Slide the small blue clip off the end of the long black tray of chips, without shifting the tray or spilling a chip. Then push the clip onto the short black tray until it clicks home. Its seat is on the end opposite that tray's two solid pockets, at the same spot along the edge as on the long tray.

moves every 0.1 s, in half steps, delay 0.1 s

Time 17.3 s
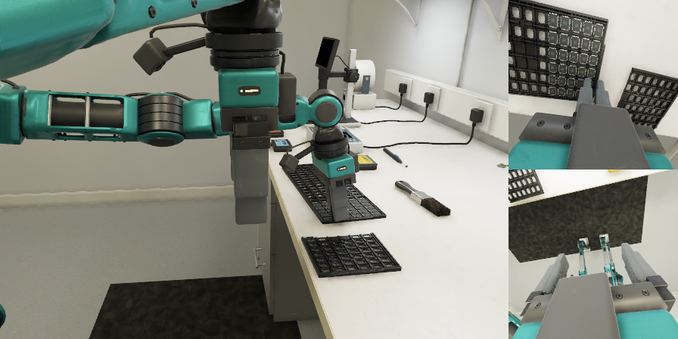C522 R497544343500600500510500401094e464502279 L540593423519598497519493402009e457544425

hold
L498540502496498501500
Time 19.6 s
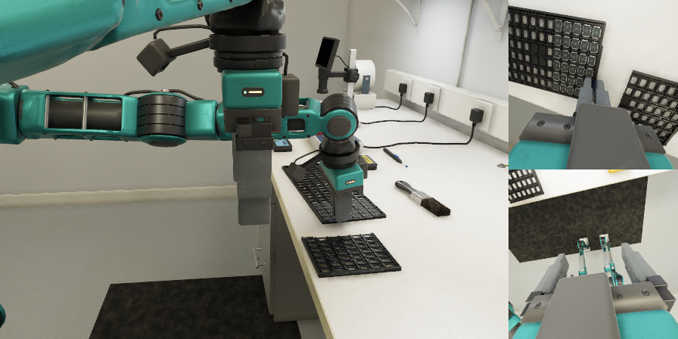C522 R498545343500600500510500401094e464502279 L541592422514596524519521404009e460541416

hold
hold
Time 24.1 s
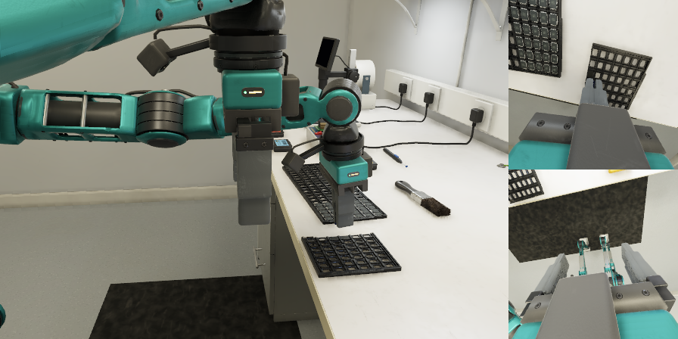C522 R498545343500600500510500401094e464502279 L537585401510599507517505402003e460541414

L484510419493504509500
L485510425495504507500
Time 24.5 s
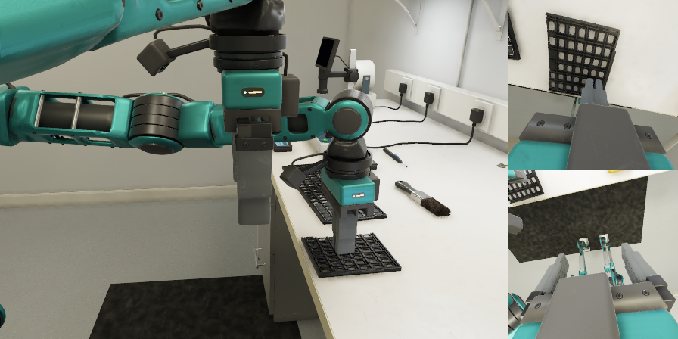C522 R498545344500600500510500401094e464502279 L534588384503600502514501401003e461540403

L496516473498502502500
L498514486498502502500
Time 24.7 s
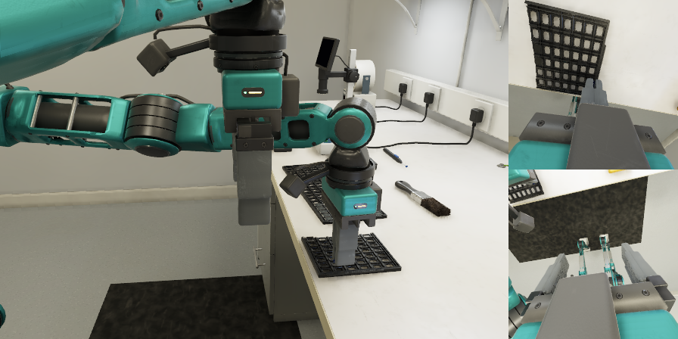C522 R498545343500600500510500401094e464502279 L533589379502600501514501401003e461540399

hold
L500500498
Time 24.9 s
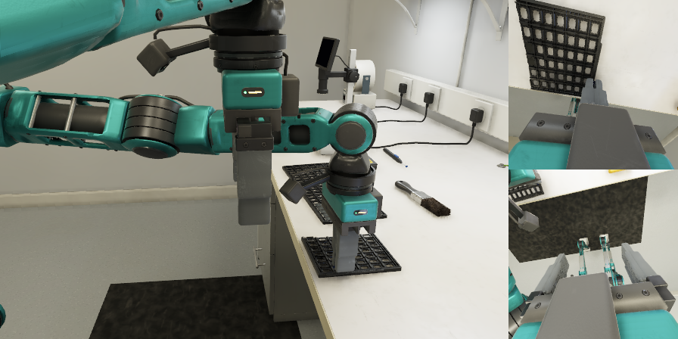C522 R498545343500600500510500401094e464502279 L533591378501600500513500401003e461540397

hold
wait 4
L500498502
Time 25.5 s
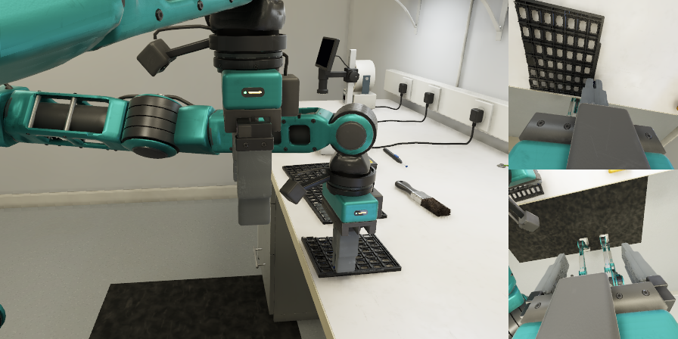C522 R498545343500600500510500401094e464502279 L533591378502600500513500401003e461539396

hold
hold
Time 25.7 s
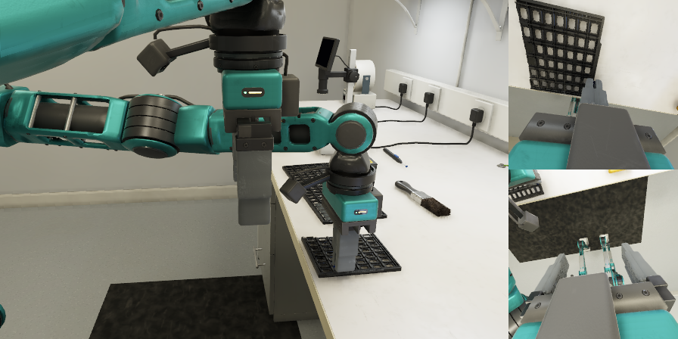C522 R498545343500600500510500401094e464502279 L533590378502600500513500401003e461539396

hold
L500506500
L500510500
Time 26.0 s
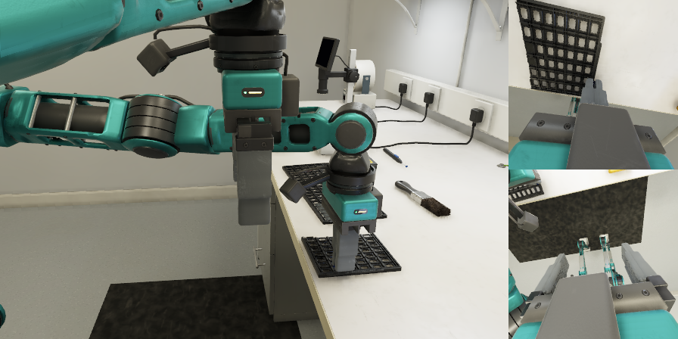C522 R498545343500600500510500401094e464502279 L533591378502600500513500401003e461539397

L500510500
L500508500
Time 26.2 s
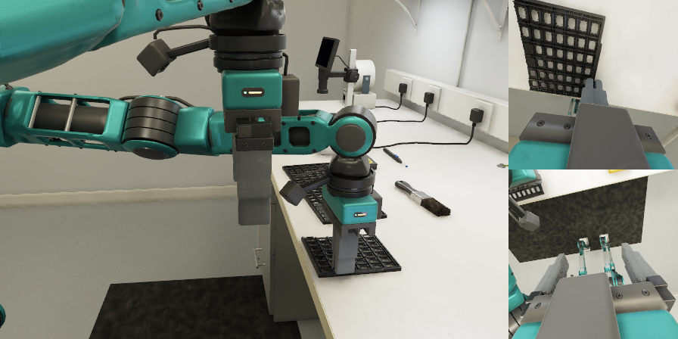C522 R498545343500600500510500401094e464502279 L533592378501600500513500401003e461540396

L500506500
hold
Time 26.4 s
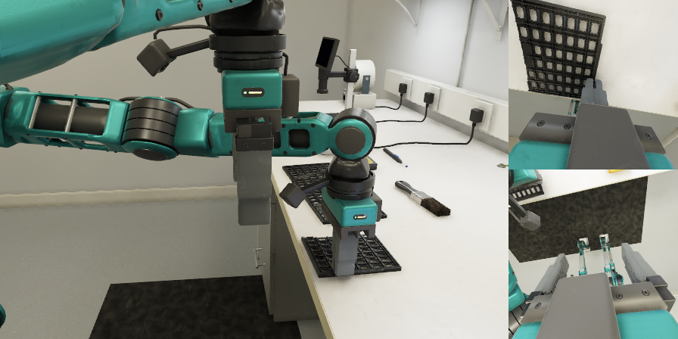C522 R498545343500600500510500401094e464502279 L533593378501600500513500401003e461540396

hold
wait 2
L500500502
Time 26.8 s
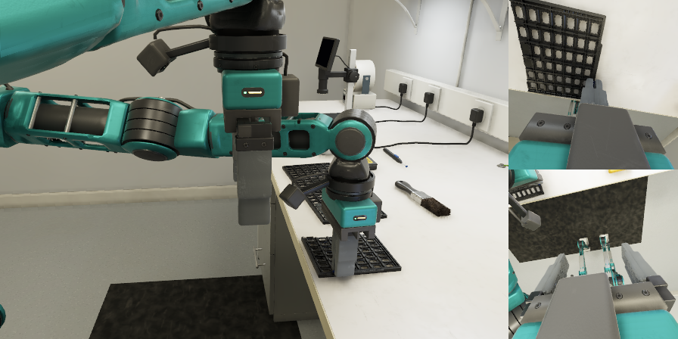C522 R498545343500600500510500401094e464502279 L533593378501600500513500401003e461541396

hold
hold
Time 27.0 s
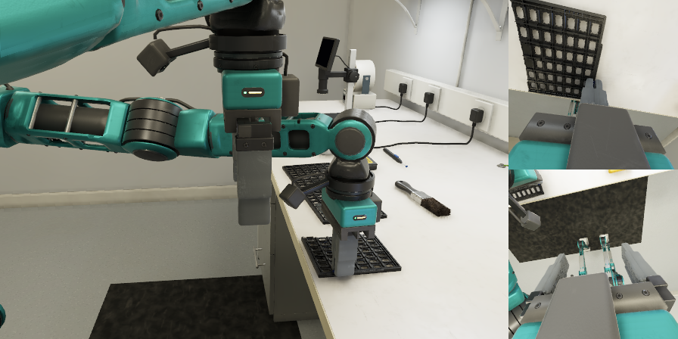C522 R498545343500600500510500401094e464502279 L533593379502600500513500401003e461541397

hold
L498502498
hold
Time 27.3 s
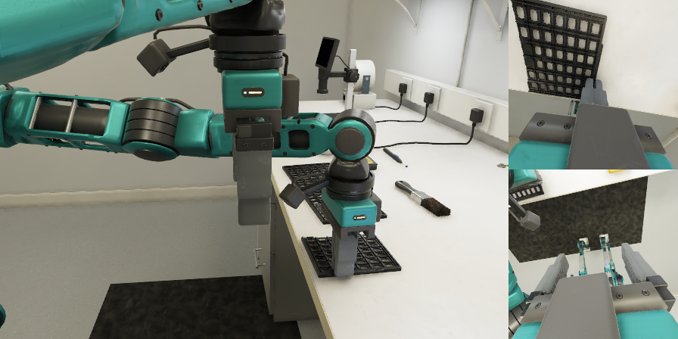C522 R498545343500600500510500401094e464502279 L533593379501600500513500401003e461541397

hold
hold
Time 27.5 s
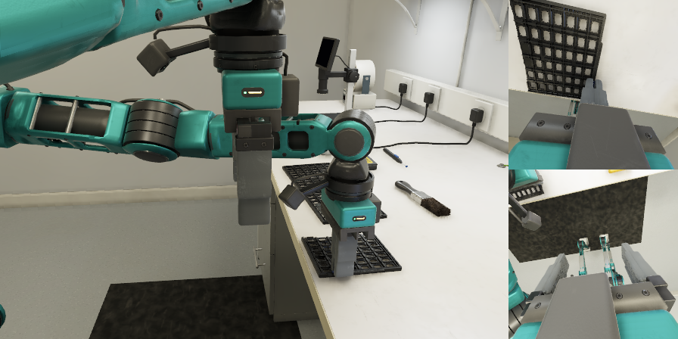C522 R498545343500600500510500401094e464502279 L532593378502600500513500401003e461541397

L500500500500500500510
L500500500500500500507
hold
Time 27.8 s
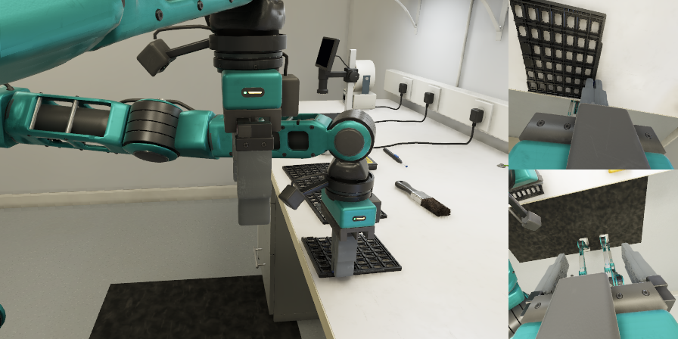C522 R498545343500600500510500401094e464502279 L532593378502600500513500401003e461541397

hold
hold
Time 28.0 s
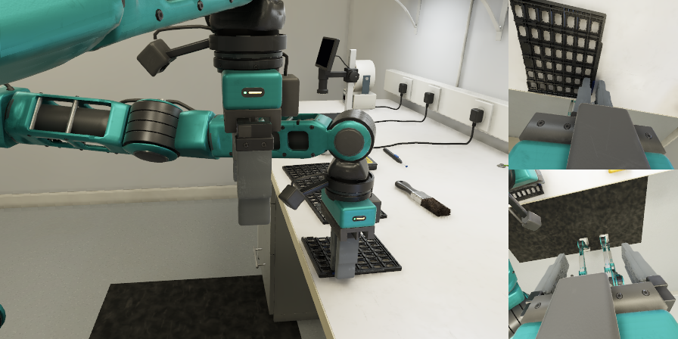C522 R498545343500600500510500401094e464502279 L532593378502600500513500401013e461541397

hold
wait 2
L500496500
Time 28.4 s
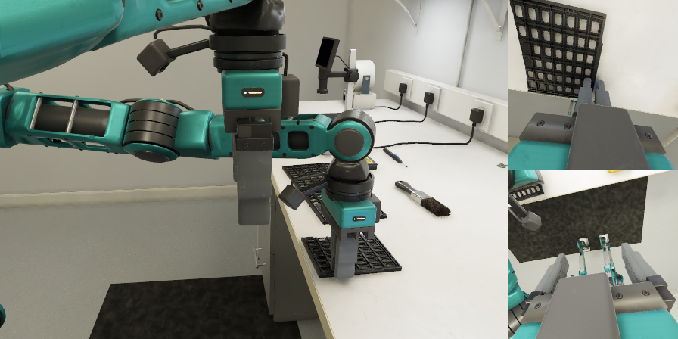C522 R498545343500600500510500401094e464502279 L532593378502600500513500401010e461541397

L501492496
L502492488
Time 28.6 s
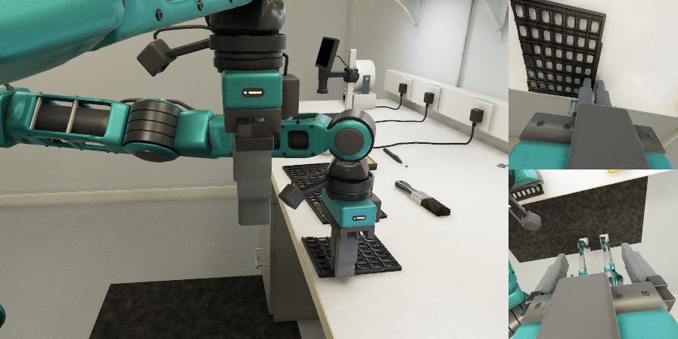C522 R498545343500600500510500401094e464502279 L532592378502600500513500401010e461541397

L501498480
L500502486
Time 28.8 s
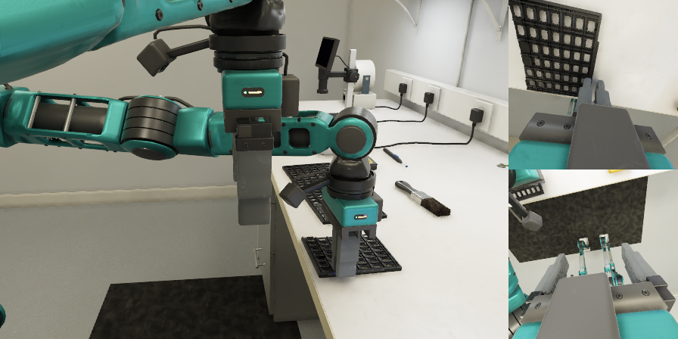C522 R498545343500600500510500401094e464502279 L533592377501600500513500401010e460540395

L499506494
L500508500
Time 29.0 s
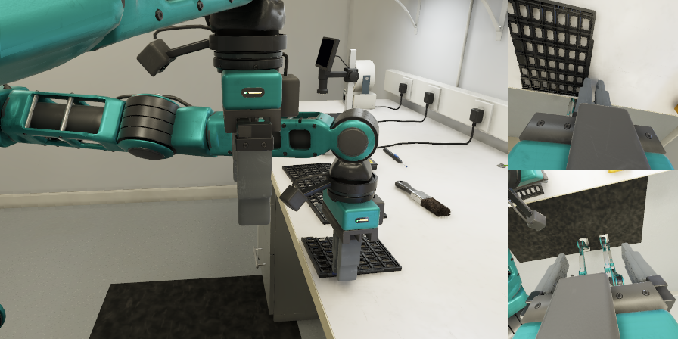C522 R498545343500600500510500401094e464502279 L533592375502600500513500401010e460539393

L500510500
L498510500
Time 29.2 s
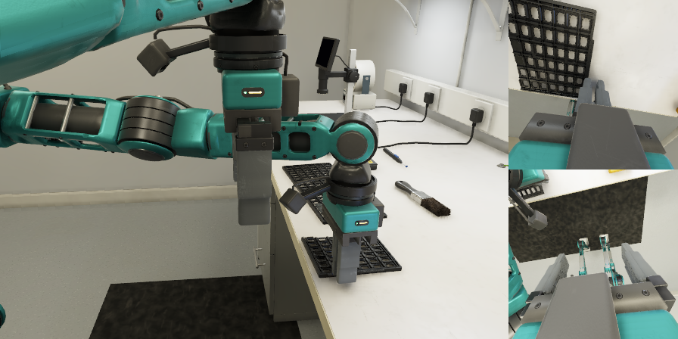C522 R498545343500600500510500401094e464502279 L533593375502600500513500401010e460539393

L498514500
hold
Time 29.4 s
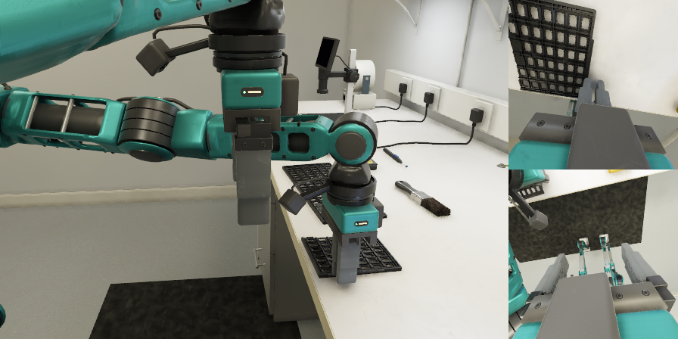C522 R498545343500600500510500401094e464502279 L532593375502600500513500401010e460540394

L498514500
hold
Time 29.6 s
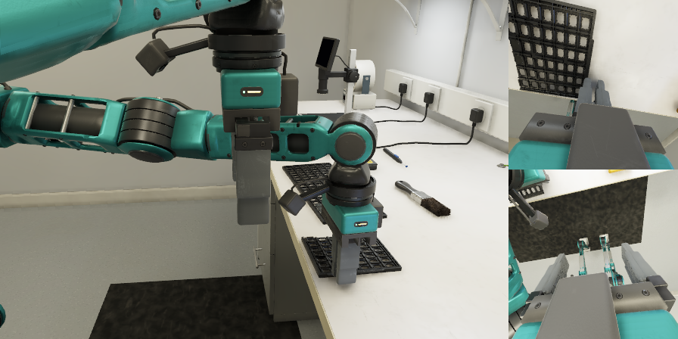C522 R498545343500600500510500401094e464502279 L532593375502600501513500401010e460540394

hold
L500506500
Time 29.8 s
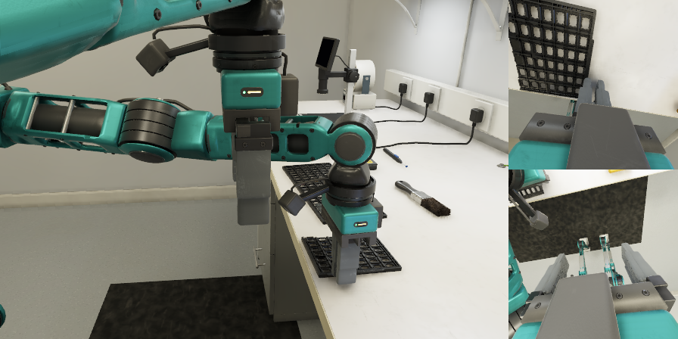C522 R498545343500600500510500401094e464502279 L532593375502600501513500401010e460541394

L500498500
L500492500
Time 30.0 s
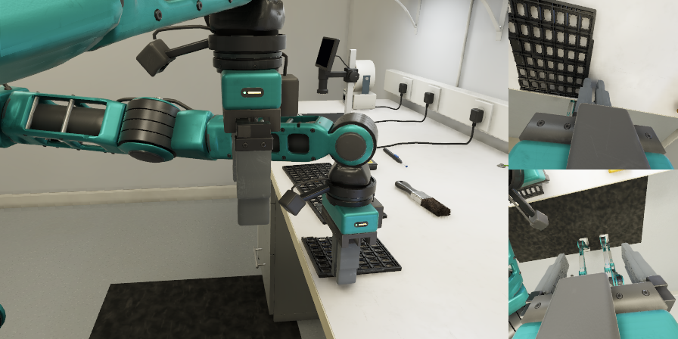C522 R498545343500600500510500401094e464502279 L532593375502600501513500401010e460540394

L502486502
L502480510
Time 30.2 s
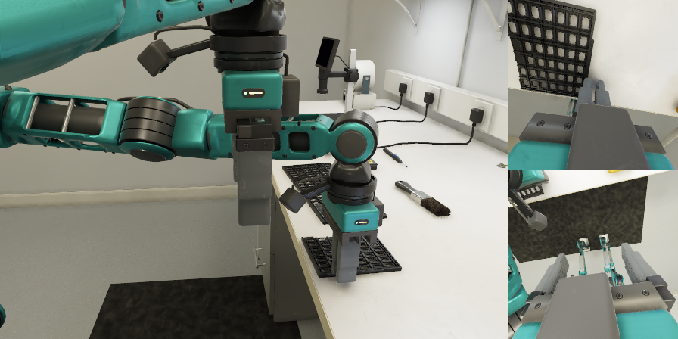C522 R498545343500600500510500401094e464502279 L532592375501600500513500401010e460540394

L501478518
L500486514
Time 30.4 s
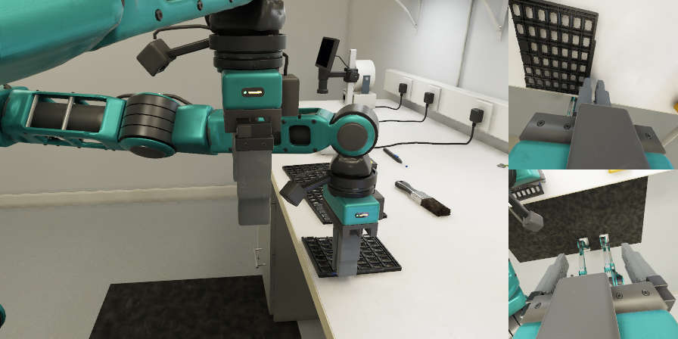C522 R498545343500600500510500401094e464502279 L533590377502600500513500401010e460539394

hold
L500500500
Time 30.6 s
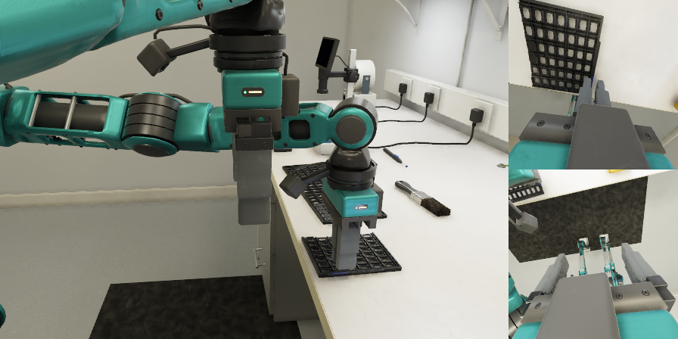C522 R498545344500600500510500401094e464502279 L533589378502600500513500401010e461539396

hold
L500494502500500500540
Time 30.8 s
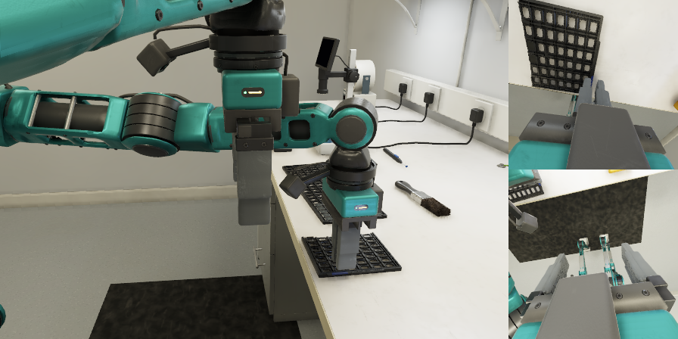C522 R498545343500600500510500401094e464502279 L533589378501600500513500401010e461539396

L491466503500500500540
L483436505500500500540e503490547
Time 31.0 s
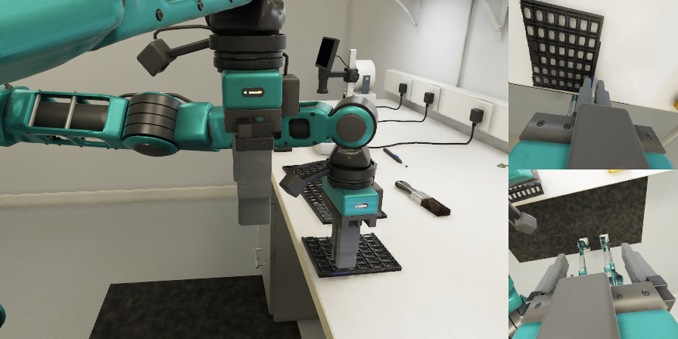C522 R498545343500600500510500401094e464502279 L532587378501600500513500401013e461539397

L469422517500500500540
L455418528500500502540
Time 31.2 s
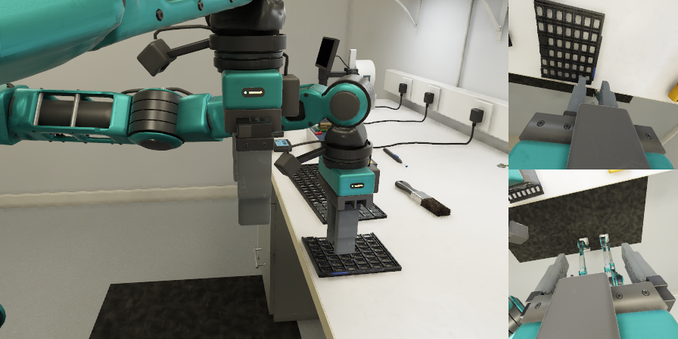C522 R498545343500600500510500401094e464502279 L530579379502600500513500401031e461538402

L450430539500500502540
L447444542500500500540e487492583
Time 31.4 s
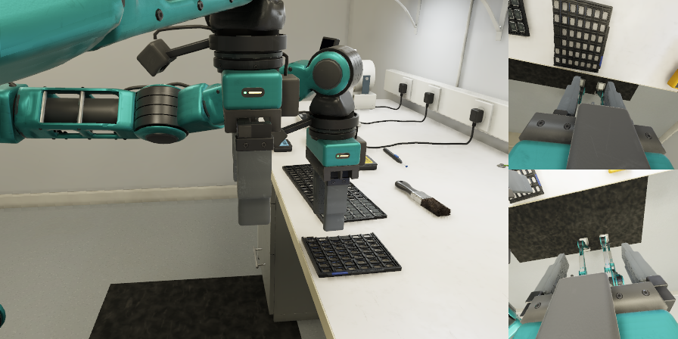C522 R498545343500600500510500401094e464502279 L525570383502600500513500401049e461538410

L445450544500500500540e483476586
Re500500500 L447454540500500502532e478466576
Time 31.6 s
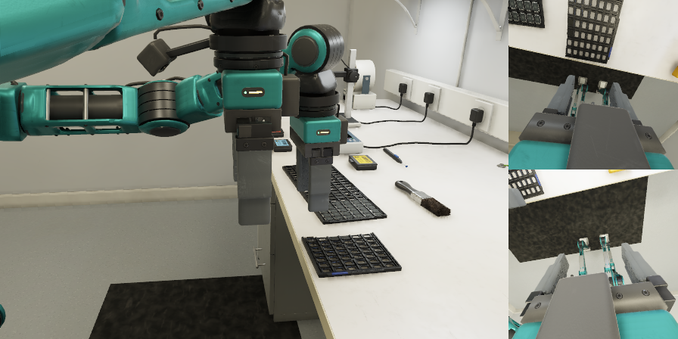C522 R498545343500600500510500401094e464502279 L519564388502600500513500401067e459537419

L468472525e485476544
Le496492512
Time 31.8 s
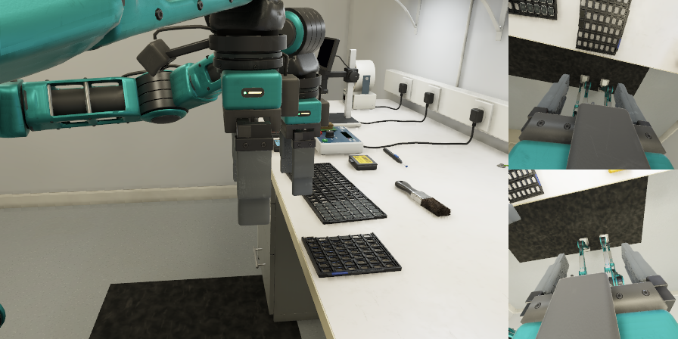C522 R498545343500600500510500401094e464502279 L514559392502600500513500401085e457534428

hold
L500500498
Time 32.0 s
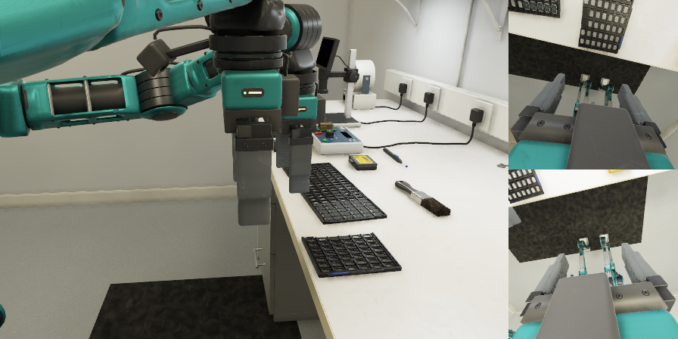C522 R498545343500600500510500401094e464502279 L513559392502600500513500401094e456533430

hold
hold
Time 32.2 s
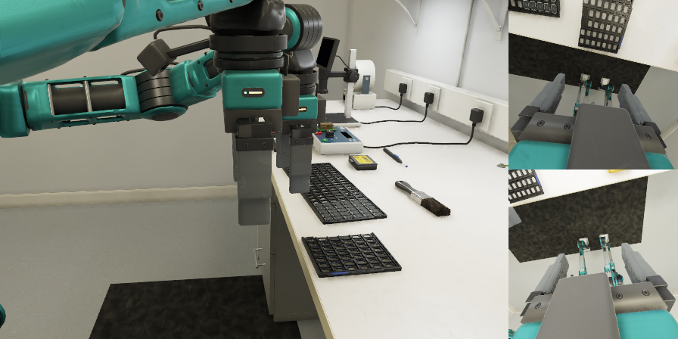C522 R498545343500600500510500401094e464502279 L513559392501600500513500401094e456533430

hold
hold
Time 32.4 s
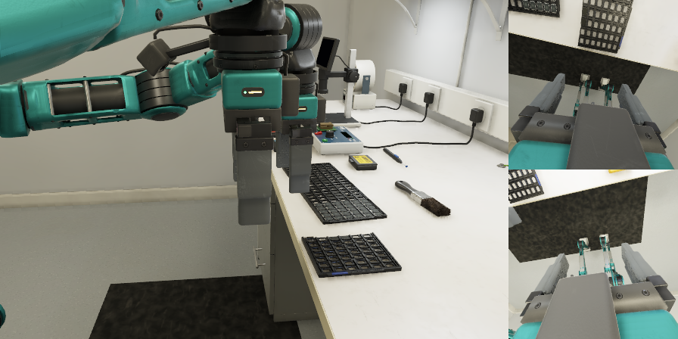C522 R498545343500600500510500401094e464502279 L513559392501600500513500401094e456533430

hold
hold
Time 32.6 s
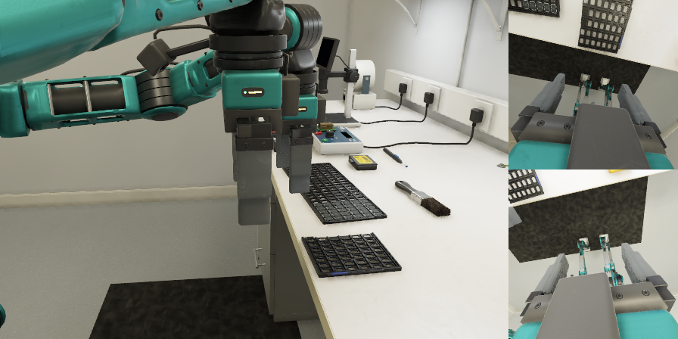C522 R498545343500600500510500401094e464502279 L513559392501600500513500401094e456533430

hold
hold
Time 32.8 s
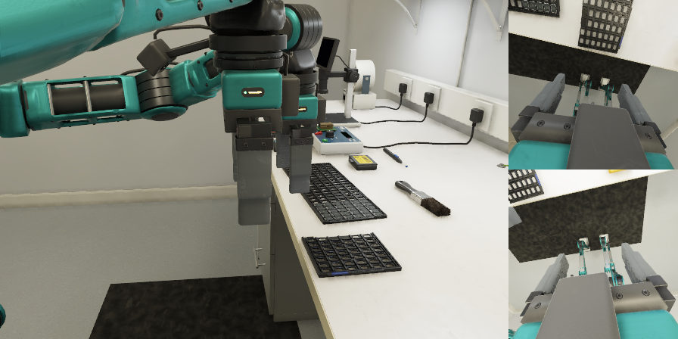C522 R498545343500600500510500401094e464502279 L513559392501600500513500401094e456533430

hold
hold
